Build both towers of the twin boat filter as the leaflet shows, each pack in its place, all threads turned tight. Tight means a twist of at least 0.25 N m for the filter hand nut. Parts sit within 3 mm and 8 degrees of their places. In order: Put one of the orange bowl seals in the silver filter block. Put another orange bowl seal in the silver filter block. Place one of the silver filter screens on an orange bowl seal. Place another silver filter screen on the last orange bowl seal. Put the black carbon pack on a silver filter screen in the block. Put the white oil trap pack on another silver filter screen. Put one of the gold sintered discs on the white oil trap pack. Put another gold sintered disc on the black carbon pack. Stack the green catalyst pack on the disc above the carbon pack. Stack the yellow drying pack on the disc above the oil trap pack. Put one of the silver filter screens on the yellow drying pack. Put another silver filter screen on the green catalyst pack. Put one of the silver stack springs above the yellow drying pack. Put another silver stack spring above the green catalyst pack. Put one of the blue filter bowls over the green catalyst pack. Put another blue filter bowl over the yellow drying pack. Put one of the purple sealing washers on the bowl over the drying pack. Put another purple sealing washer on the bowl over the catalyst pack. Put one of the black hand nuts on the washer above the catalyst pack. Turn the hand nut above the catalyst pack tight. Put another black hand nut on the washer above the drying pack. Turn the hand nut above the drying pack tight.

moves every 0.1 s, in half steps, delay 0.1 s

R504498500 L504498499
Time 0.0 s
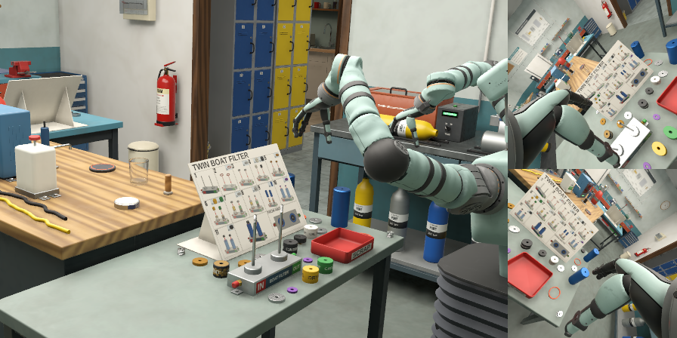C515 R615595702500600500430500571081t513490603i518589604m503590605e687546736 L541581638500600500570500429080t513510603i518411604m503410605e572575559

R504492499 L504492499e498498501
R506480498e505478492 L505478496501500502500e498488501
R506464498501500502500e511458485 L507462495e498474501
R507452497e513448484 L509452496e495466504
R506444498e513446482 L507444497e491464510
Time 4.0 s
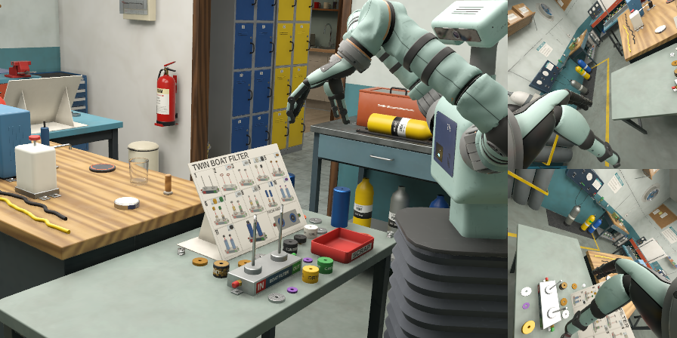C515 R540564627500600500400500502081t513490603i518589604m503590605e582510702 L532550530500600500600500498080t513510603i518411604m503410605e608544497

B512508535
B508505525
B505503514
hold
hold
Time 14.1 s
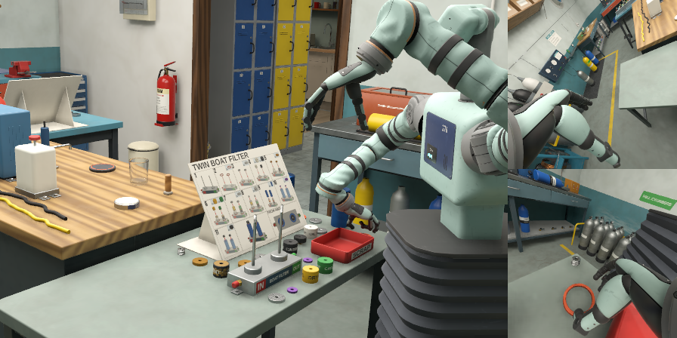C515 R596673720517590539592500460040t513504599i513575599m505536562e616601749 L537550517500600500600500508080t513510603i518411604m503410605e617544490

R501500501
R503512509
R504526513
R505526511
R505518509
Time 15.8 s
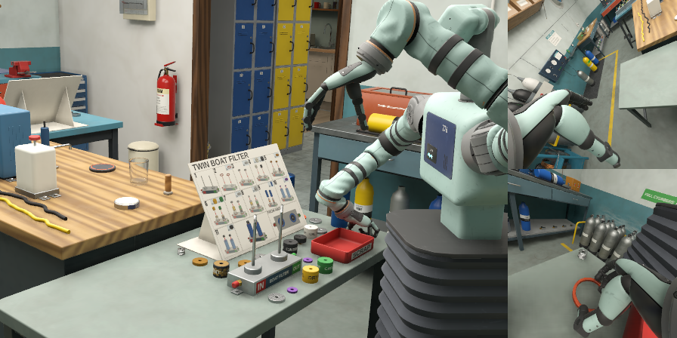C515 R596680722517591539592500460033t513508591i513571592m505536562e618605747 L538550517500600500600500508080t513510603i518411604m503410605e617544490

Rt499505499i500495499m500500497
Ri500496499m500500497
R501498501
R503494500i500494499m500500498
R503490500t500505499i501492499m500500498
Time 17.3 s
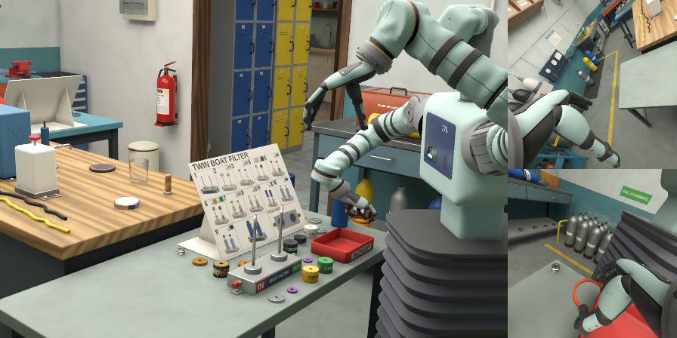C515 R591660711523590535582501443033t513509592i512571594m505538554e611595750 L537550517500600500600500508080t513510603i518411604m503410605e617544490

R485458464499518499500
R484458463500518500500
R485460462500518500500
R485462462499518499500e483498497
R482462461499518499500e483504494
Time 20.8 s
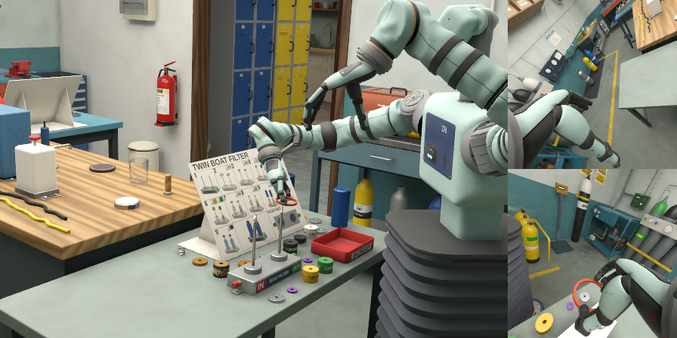C515 R526624635542590491478500402032t512509592i512571594m505538553e561596715 L538550517500600500600500508080t513510603i518411604m503410605e617544490

R451498478500520503500
R450498476499518501500
R448502478500516503500
R449510479500516503500
R464538485
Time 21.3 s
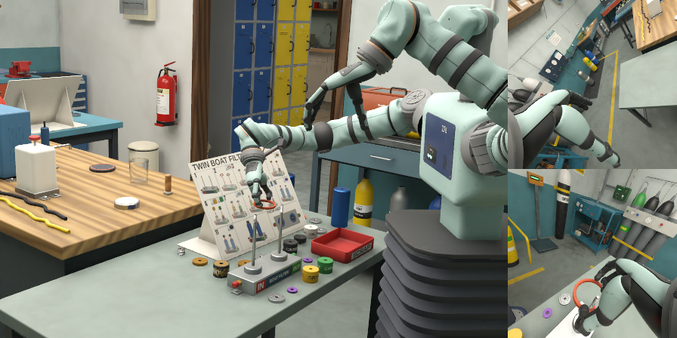C515 R511624628540590484462501407032t512509592i512571594m505538553e556595706 L538550517500600500600500508080t513510603i518411604m503410605e617544490

R480568491
R493584498
R500588503
R504588504
R503584503
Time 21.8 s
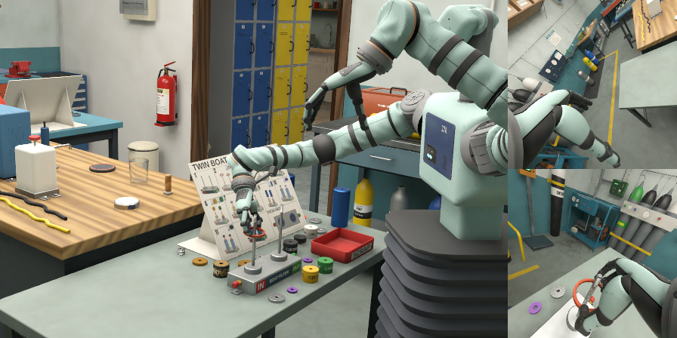C515 R507645626540590483460500408032t512509592i512571594m505538553e557603698 L538550517500600500600500508080t513510603i518411604m503410605e617544490

R503574503
R503560503
R503536503
R501514501
R501502501
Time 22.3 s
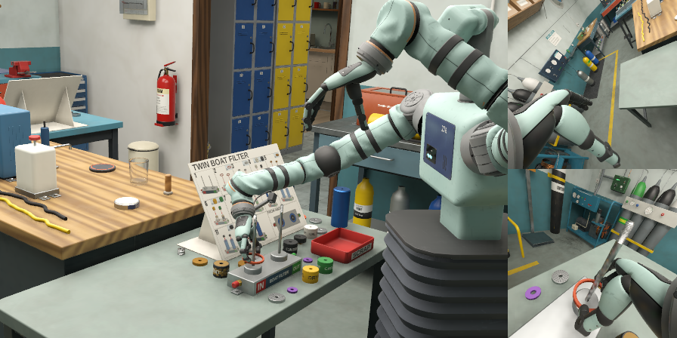C515 R507661626539590483460500408032t512509592i512571594m505538553e559610692 L538550517500600500600500508080t513510603i518411604m503410605e617544490

R503498503
hold
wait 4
R501496504
hold
hold
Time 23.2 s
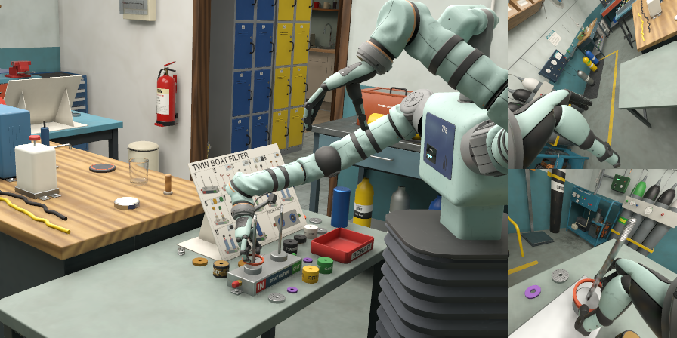C515 R507661626539591483460500408032t512509592i512571594m505538553e560610691 L538550517500600500600500508080t513510603i518411604m503410605e617544490

R501496501t501509499i502489497
hold
R503500500496500499500
R504508501489500491500
R503512503487500490500
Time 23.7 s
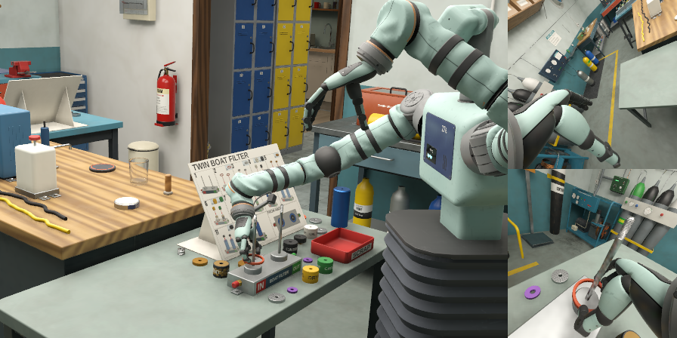C515 R507662626540590481460499408033t512508592i513570593m505538553e560610691 L538550517500600500600500508080t513510603i518411604m503410605e617544490

R501510501
R501508501499500499500
R504506501
R503506503
R501508501
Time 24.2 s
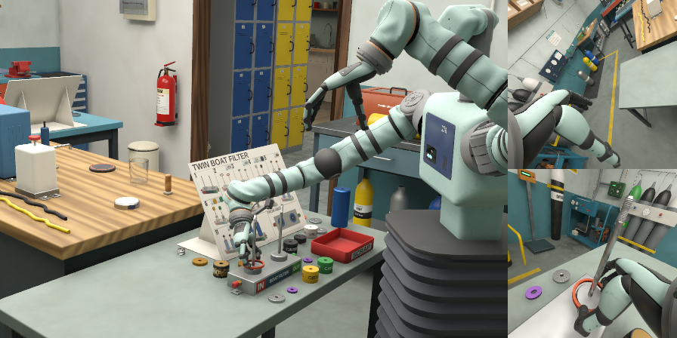C515 R507665626544587477460496408033t512508592i513570593m505538553e560611687 L538550517500600500600500508080t513510603i518411604m503410605e617544490

R501512501
R503516503
R503514503
hold
hold
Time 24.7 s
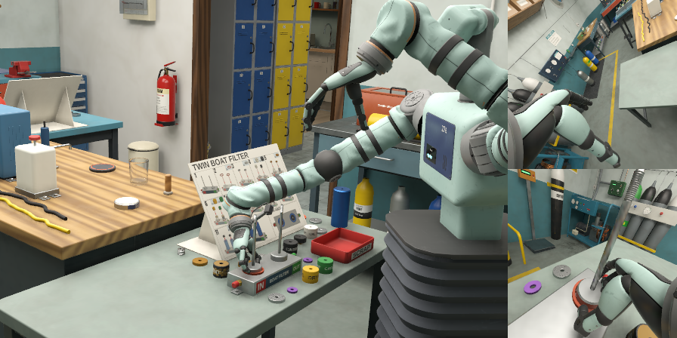C515 R507669626544587477460496408033t513508592i513570593m505538553e560611684 L538550517500600500600500508080t513510603i518411604m503410605e617544490

Rt500508499i500493498
R501494501t500503500i500497500
R501492501t500499501i500500501
R501490501t501498501i500501502
R494484506t500498502i500503503
R486476511t500495505i500505505m500499503
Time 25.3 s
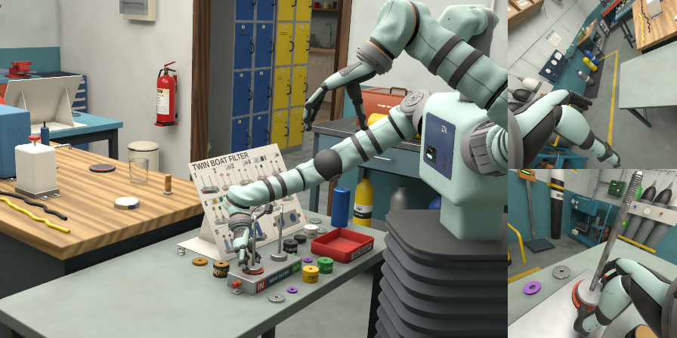C515 R507668626544587477460497408034t513508593i513570594m505538553e559611685 L537550517500600500600500508080t513510603i518411604m503410605e617544490

R470472518m500500505
R459472520i500502502m500500505
R470478515i500501500m500500505e463428419
R490488507500500500500m500500504e480450442
Rm500500504
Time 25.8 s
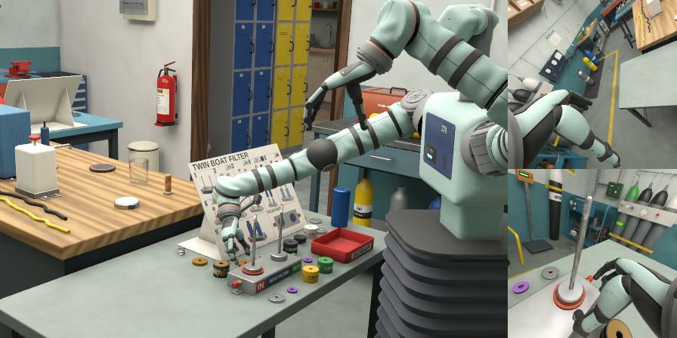C515 R498663630544587477460496409041t513503598i513576599m505537559e553600674 L537550517500600500600500508080t513510603i518411604m503410605e617544490

hold
hold
hold
hold
R504496501
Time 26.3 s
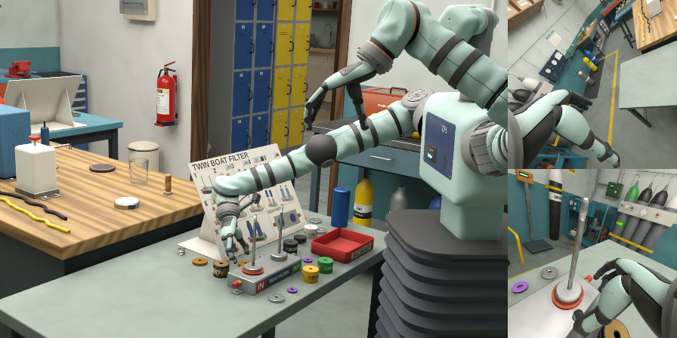C515 R498662630544587477460496409041t513503598i513576599m505537562e552597671 L538550517500600500600500508080t513510603i518411604m503410605e617544490

R503488506e508520534
R510476516e518544580
R519468526e522540590
R522456532
R523458539497504500500
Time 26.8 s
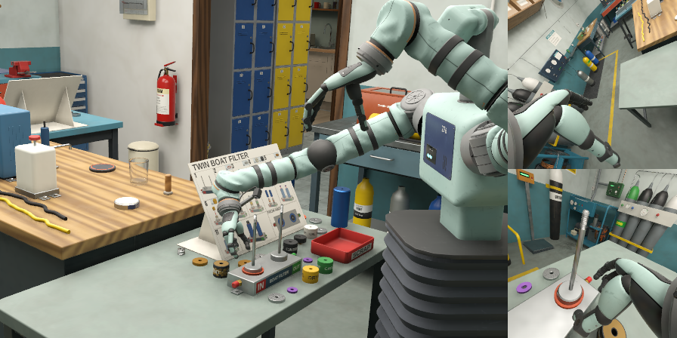C515 R499658632544587478460497408041t513503598i513576599m505537562e555604685 L537550517500600500600500508080t513510603i518411604m503410605e617544490

R527474549499508499500
R533488563500512500500
R541490583500518500500
R548490596500524500500
R549490600500524500500
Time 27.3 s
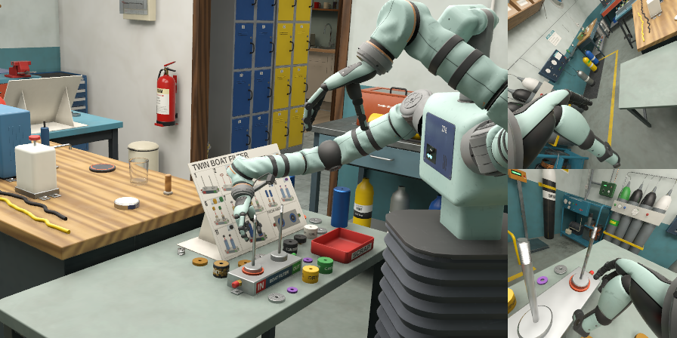C515 R507652647541588474451497413041t513503598i513576599m505537562e565609709 L537550516500600500600500508080t513510603i518411604m503410605e617544490

R550488601499524499500
R549488600499526499500
R548490599500526500500
R549490597501524499500
R550490599501524499500
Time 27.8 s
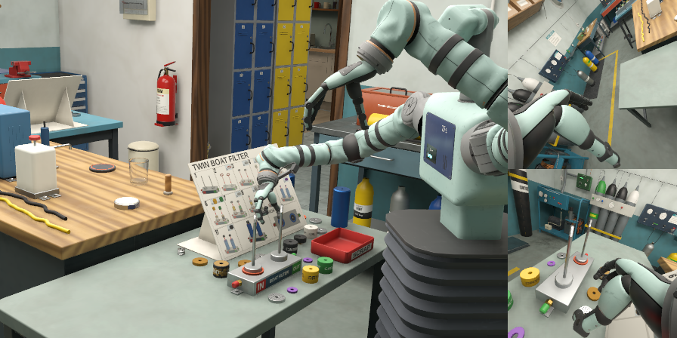C515 R520650674532588465432496427041t513503598i513576599m505537562e588608735 L538550517500600500600500508080t513510603i518411604m503410605e617544490

R549490600501524499500
R549490600501524499500
R549490597500524500500
R549490597501524501500
R549490597503524500500
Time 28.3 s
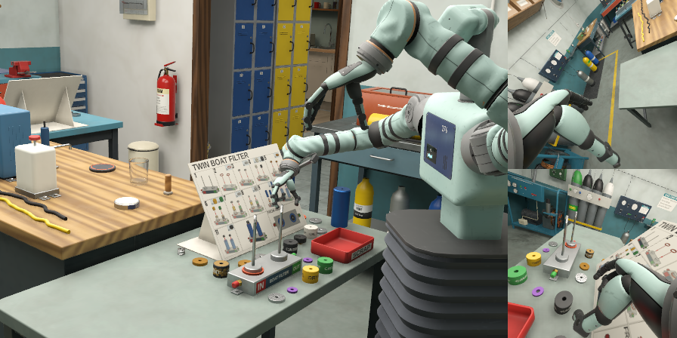C515 R533648701524588460416497445041t513503598i513576599m505537562e611598749 L538549517500600500600500508080t513510603i518411604m503410605e617544490

R549490597501524499500
R549490597501524499500
R549490597501526499500
R549490597501526499500
R548494599503524500500
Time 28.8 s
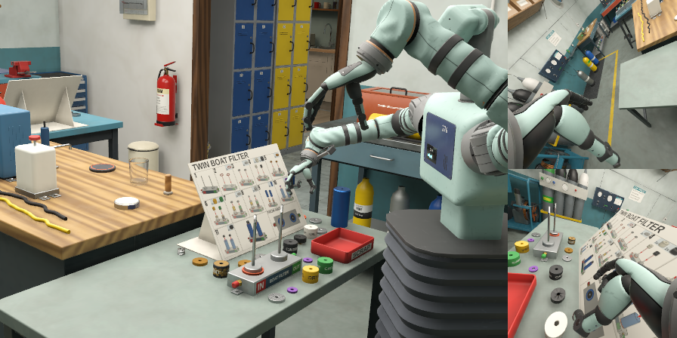C515 R545645727514589457406498466041t513503598i513576599m505537562e631589753 L538550517500600500600500508080t513510603i518411604m503410605e617545490

R546498600503524500500
R540506600501526499500
R532518600501526499500
R517536589503526497500
R492562569504526499500
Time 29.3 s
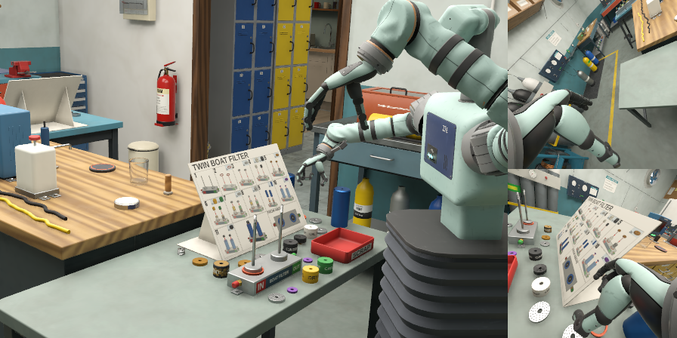C515 R556647754504590456401499489041t513503598i513576599m505537562e642589752 L538549517500600500600500508080t513510603i518411604m503410605e617545490

R471580548503526500500
R463586528503524500500
R466582513504522499500
R479564507504516499500
R491542503503510500500
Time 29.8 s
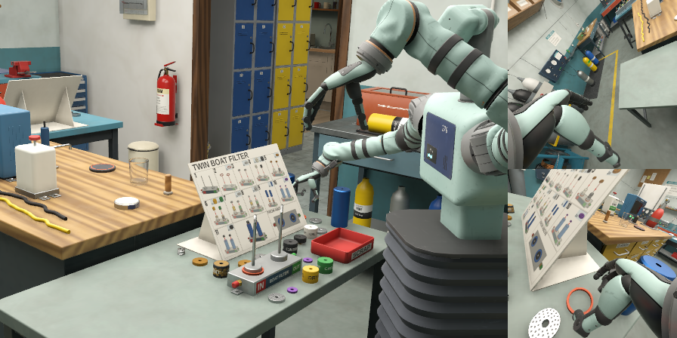C515 R549667766495590457401500511041t513503598i513576599m505537562e632603748 L537550517500600500600500508080t513510603i518411604m503410605e617545490

R499518499
hold
hold
R501498499
hold
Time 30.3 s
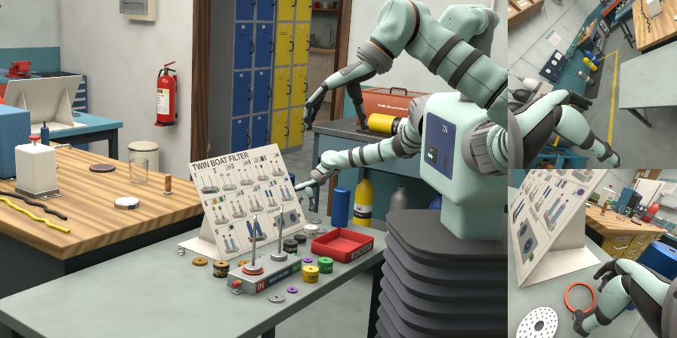C515 R548673767493591458401500516041t513503598i513576599m505537562e630606746 L538550517500600500600500508080t513510603i518411604m503410605e617545490

hold
R500498497
hold
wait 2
R500510494
R497524489
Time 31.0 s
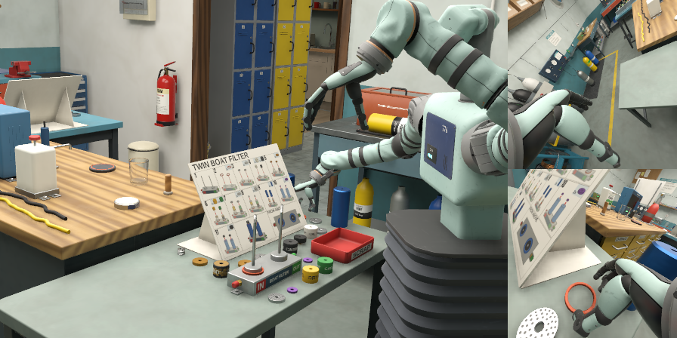C515 R547673766493591458401500516041t513503598i513576599m505537562e630607746 L538550517500600500600500508080t513510603i518411604m503410605e617545490

R497524489
R499516490
R500506494
hold
hold
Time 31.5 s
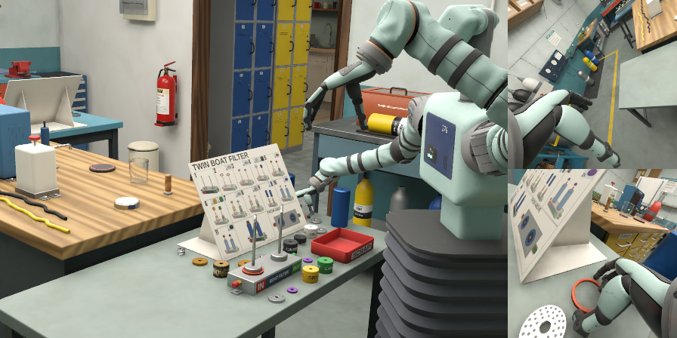C515 R547679764493591458401500516041t513503598i513576599m505537562e628610744 L538550517500600500600500508080t513510603i518411604m503410605e617545490

R501500499t500505494i500495494
R501504499
R503504500t499504495i500495494
Rt500503498i500498498
Rt499504500i500495499m500500499
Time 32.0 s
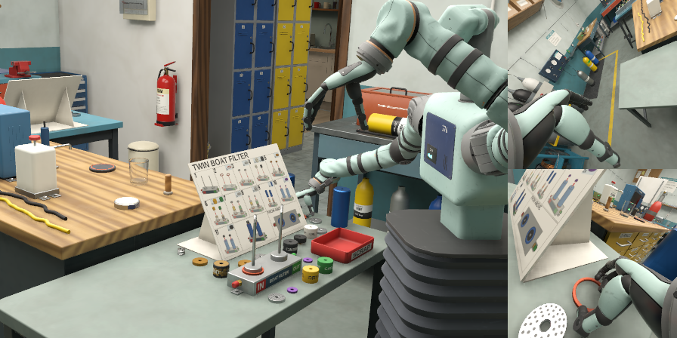C515 R547680764493591458401500516034t513507592i513571592m505537562e628611744 L538550517500600500600500508080t513510603i518411604m503410605e617545490

Rm500500498
R500500500t500504500i501494499m500500497
hold
R501496499m500500498
R501492499t499505500i500494499m500500498
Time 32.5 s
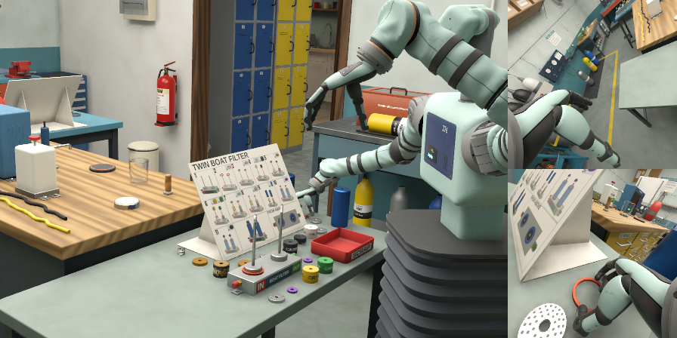C515 R547680764493591458401500516033t514508592i513570592m505537560e627611744 L538550517500600500600500508080t513510603i518411604m503410605e617545490

R501488499
R503482500500500500500t500507499i501493498m500500498
R506468500e512474516
R510452499500498500500t500509499i501491498m500500497
R517436495500496500500
